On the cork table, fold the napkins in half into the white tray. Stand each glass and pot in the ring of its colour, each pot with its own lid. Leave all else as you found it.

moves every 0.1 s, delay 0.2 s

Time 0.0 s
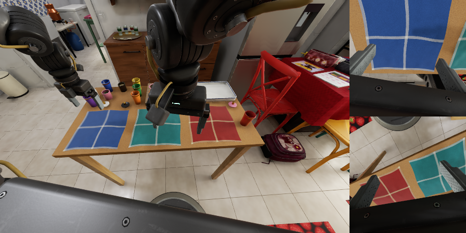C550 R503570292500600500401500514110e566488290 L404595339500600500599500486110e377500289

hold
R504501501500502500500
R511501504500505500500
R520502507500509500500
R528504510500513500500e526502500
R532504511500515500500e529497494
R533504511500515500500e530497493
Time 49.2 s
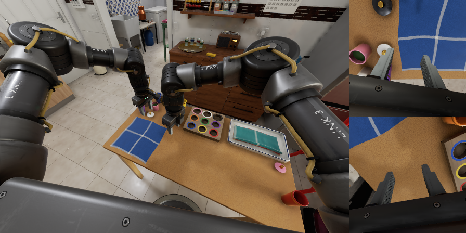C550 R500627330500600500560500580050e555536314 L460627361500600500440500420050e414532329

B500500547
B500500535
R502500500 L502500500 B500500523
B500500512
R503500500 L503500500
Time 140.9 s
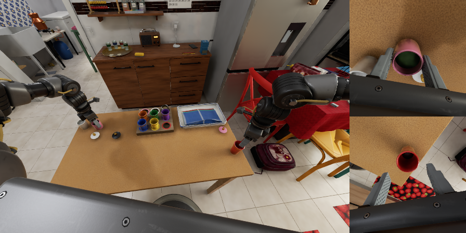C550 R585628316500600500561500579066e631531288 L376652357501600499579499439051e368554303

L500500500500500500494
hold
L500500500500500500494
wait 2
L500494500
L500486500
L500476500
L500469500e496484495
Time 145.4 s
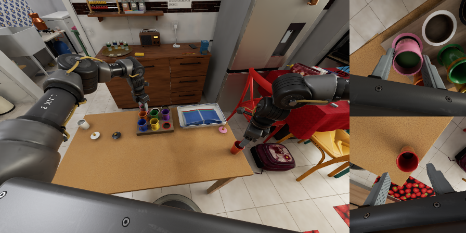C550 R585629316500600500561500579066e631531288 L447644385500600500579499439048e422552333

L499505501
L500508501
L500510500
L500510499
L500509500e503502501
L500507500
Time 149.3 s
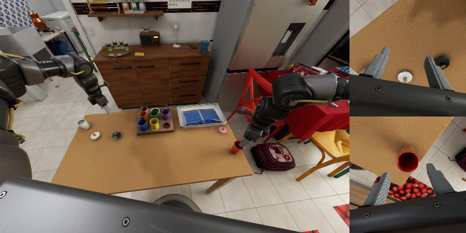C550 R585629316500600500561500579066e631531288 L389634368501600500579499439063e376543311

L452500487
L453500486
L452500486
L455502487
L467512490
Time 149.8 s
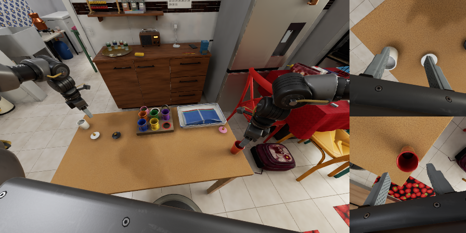C550 R585628316500600500561500579066e631531288 L365634360501600500579499439063e368544302

L481522494
L492528498e500523502
L498529500
L500527499
L500522500
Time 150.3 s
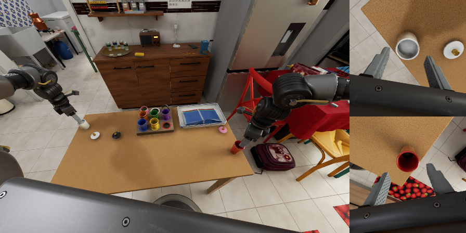C550 R585628316500600500561500579066e631531288 L352643357501600499579499439063e366552302

L500515500
L501510500
hold
L500501500
hold
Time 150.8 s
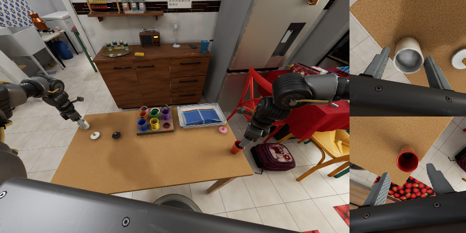C550 R585628316500600500561500579066e631531288 L353652357501600499579499439063e368556303

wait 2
L500500500500500500494
hold
L500500500500500500494
L500500500500500500494
L500500500500500500494
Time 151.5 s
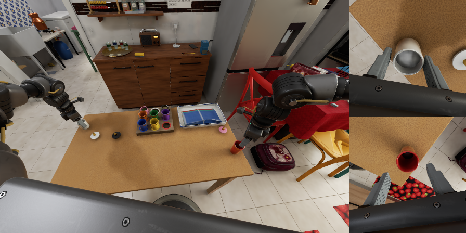C550 R585628316500600500561500579066e631531288 L352652357501600499579499439055e368556303

L500500500500500500494
L500500500500500500494
hold
L500500500500500500494
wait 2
L500493500
L500485500
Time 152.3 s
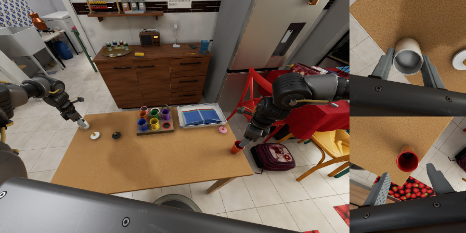C550 R585628316500600500561500579066e631531288 L352652357501600499579499439048e368557303

L500476500
L501469499
L501466499
L500466500
L501466501
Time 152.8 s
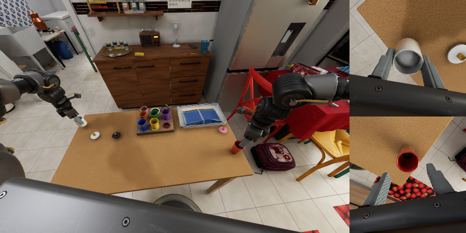C550 R585628316500600500561500579066e631531288 L353642357501600500579499439048e366550301

L504468501
L516475504
L529483507
L538491510e508491508
L541497511
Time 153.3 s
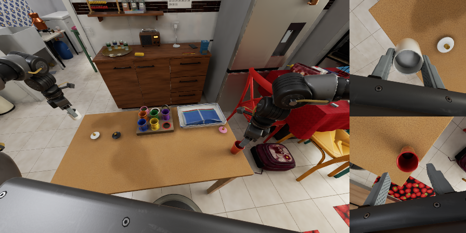C550 R585628317500600500561500579066e631531288 L357627358501600500579499439048e366543301

L542500510
L542501510e513493512
L542500510e515492514
L542499510e516493514
L542499510e517497515
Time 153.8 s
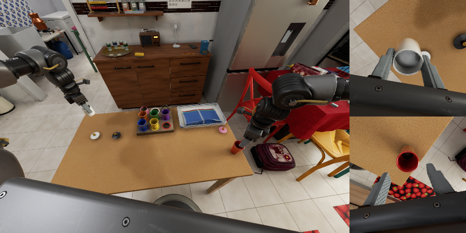C550 R585628316500600500561500579066e631531288 L378626364500600499579500439048e372540307

L542499511
L542499511
L542500511
L542500511
L542499510e526493516
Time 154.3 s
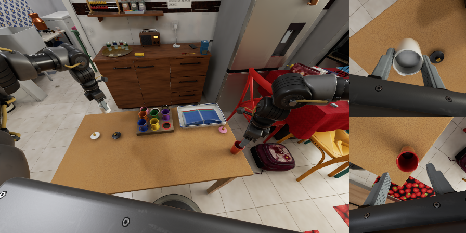C550 R585629316500600500561500579066e631531288 L399626369500600499579499439048e382540315

L542499510e529491516
L541499510
L541500510
L541499511
L541499511
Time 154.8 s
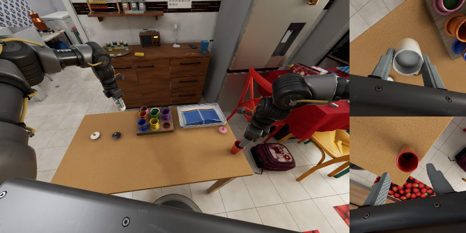C550 R585628316500600500561500579066e631531288 L421625375500600499579499439048e397538324

L542499511
L542500510
L542500510
L541499510
L541500510e542501508
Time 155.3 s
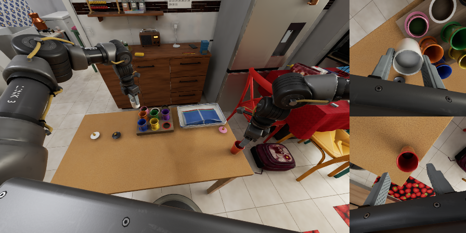C550 R585628316500600500561500579066e631531288 L443625381500600499579499439048e415539331

L541502510
L539505510
L528512507
L515518504
L504522502
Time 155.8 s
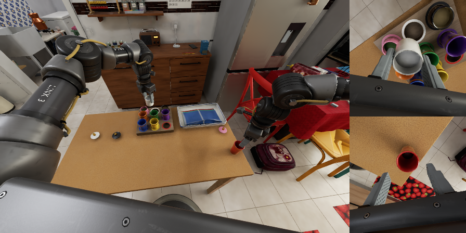C550 R585628316500600500561500579066e631531288 L463627386500600499579499439048e436543334

L500523501
L499523499
L500522499
L500518500
L500514500
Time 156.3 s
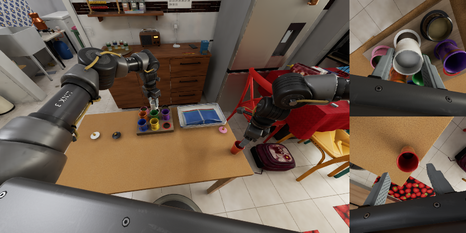C550 R585628316500600500561500579066e631531288 L465639387500600499579499439048e439551335

hold
hold
hold
L500500499
hold
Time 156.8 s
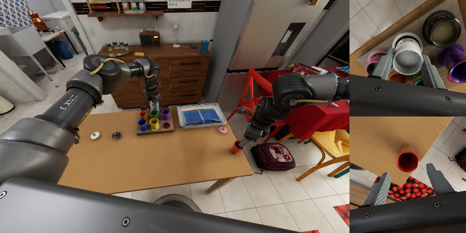C550 R585628316500600500561500579066e631531288 L465643387500600500579499439048e439554335

L500502500
L500504500
L500507500
L500509500
L500510500
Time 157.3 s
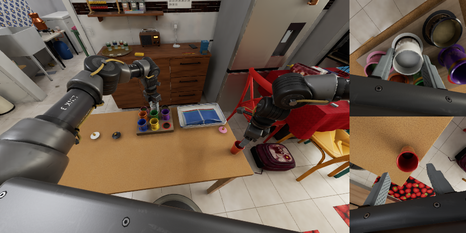C550 R585628316500600500561500579066e631531288 L465645387500600500579499439048e440555335

L500510500
L500509500
L500507500
L500504500
hold
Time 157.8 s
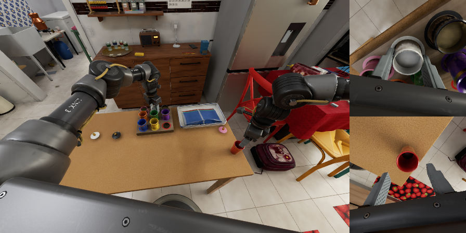C550 R585628316500600500561500579066e631531288 L465650387500600499579499439048e441559335

hold
hold
L500501500500500500515
hold
hold
hold
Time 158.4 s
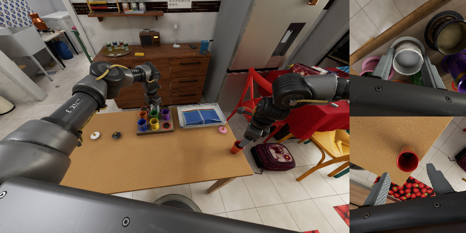C550 R585628317500600500561500579066e631531288 L465650387500600500579500439058e441559335

hold
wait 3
L500493500
L500485500
L500474500
L499468498
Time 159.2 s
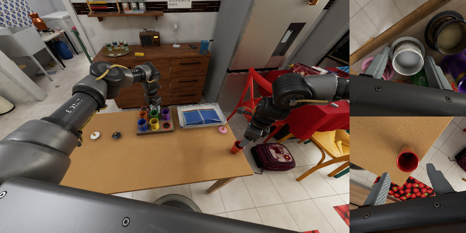C550 R585628316500600500561500579066e631531288 L465649387500600500579500439063e440557335

L493467495
L486472489
L475482479
L466493472
L461499468e444491489
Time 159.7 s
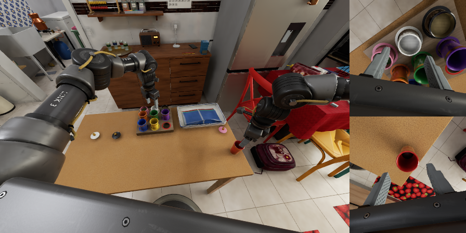C550 R585628316500600500561500579066e631531288 L461634384500600500579500439063e427546334

L462500468e449487486
L462500467e453488484
L463500467e452494481
L462500467e454496479
L461500467
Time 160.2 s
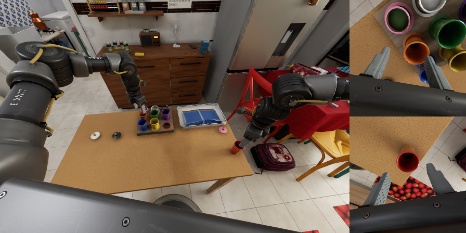C550 R585629316500600500561500579066e631531288 L442634368500600500579500439063e400542326

L462501467
L463504468
L466510471
L469517473
L472522476
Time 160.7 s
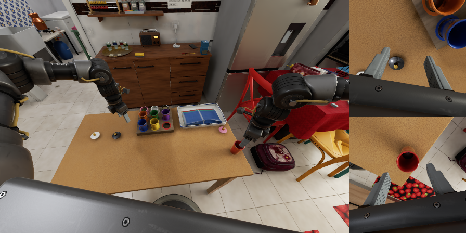C550 R585628316500600500561500579066e631531288 L423635351500600500579500439063e379543313

L475525479
L482528485
L490528492
L497525497
L500522500
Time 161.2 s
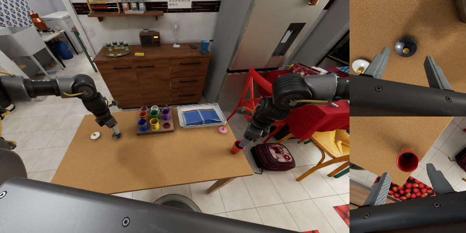C550 R585628317500600500561500579066e631531288 L411647340500600500579500439063e370551306

L501515500
L500509500
L500504500
hold
hold
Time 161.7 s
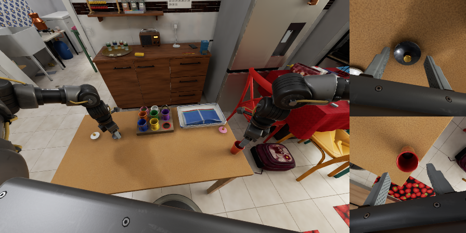C550 R585629316500600500561500579066e631531288 L410656340500600500579500439063e371555307

L500500500500500500492
hold
hold
L500499499500500500492
L500499500500500500492
L500500500500500500492
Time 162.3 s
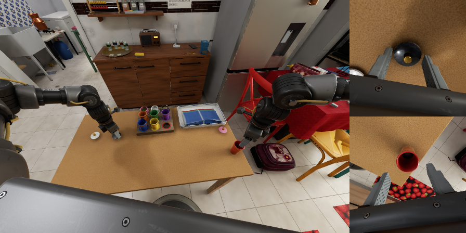C550 R585629316500600500561500579066e631531288 L410656340500600500579500439051e371555307

L500500500500500500492
L500500500500500500492
L500500500500500500492
L500500500500500500492
L501500500500500500492
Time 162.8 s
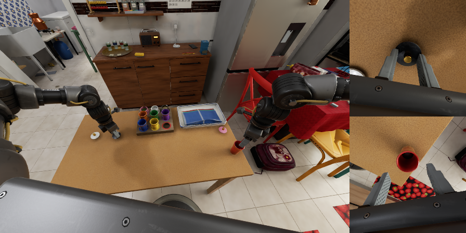C550 R585629316500600500561500579066e631531288 L410656340500600500579500439031e371555307

L501500500500500500492
L500500500500500500492
L500499499500500500492
L500499499500500500494
L500500500
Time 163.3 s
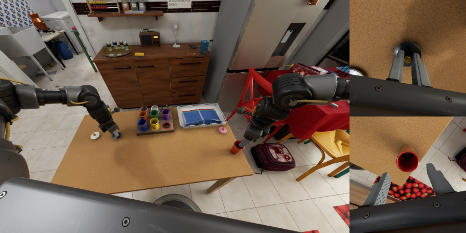C550 R585629316500600500561500579066e631531288 L410656340500600500579500439013e371555307

L500500500500500500495
L500500500500500500495
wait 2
L500493500
L500485500
L500475500
L500469500
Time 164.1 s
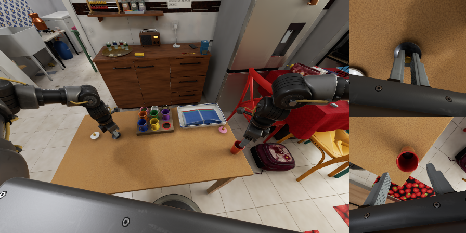C550 R585629316500600500561500579066e631531288 L411654340500600500579500439013e370553306

L500466500
L501466500e498481496
L504468502e501480499
L509470506
L519476513
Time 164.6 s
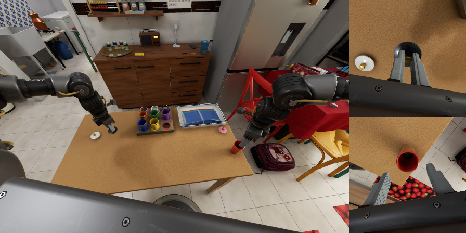C550 R585628316500600500561500579066e631531288 L411638340500600500579500439013e369544304

L528483519e525481521
L534491522e533482526
L536496524
L536499524
L536500524
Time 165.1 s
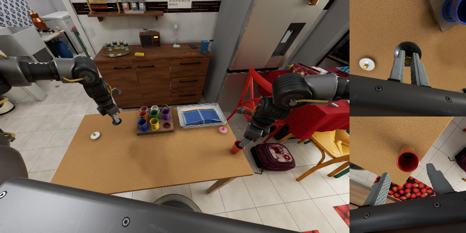C550 R585628316500600500561500579066e631531288 L423629348500600499579500439013e381537314

L536500523
L536500523
L536500524
L536500524
L535500523
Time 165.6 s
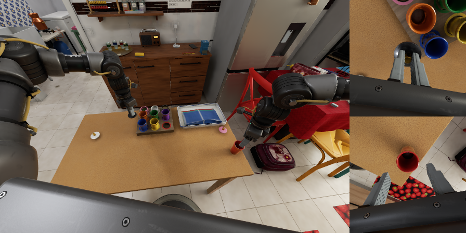C550 R585628316500600500561500579066e631531288 L442629361500600499579500439013e401538325

L535500523e542500513
L535500523
L536499524
L536499524
L536499524
